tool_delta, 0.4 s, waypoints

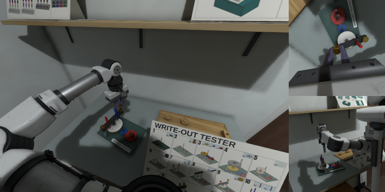R -136 390 397, 0 100 0, -64 0 -77, 21. Base. Camera 1474, 0 63 78, 100 0 0

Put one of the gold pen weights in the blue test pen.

R462516480500500500479 B500500500
